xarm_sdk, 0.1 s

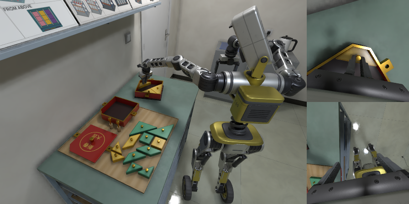R 274 52 1153, 0 0 -100, 0 -100 0, 110. L 508 624 907, 21 15 -97, 64 -76 2, 15. Base. Camera -727 479 1664, 78 4 -62, 6 -100 2
right.set_servo_cartesian([274.3, 52.3, 1153.1, 180.0, 0.0, 0.0])
right.set_gripper_position(850)
left.set_servo_cartesian([507.8, 623.9, 906.8, 178.8, -14.9, 40.4])
left.set_gripper_position(114)
base.move(0.0, 0.0, 0.0)

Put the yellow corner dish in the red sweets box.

right.set_servo_cartesian([274.4, 52.2, 1153.1, 180.0, 0.0, 0.0])
left.set_servo_cartesian([507.8, 623.9, 905.8, 178.8, -15.0, 40.5])
left.set_gripper_position(229)
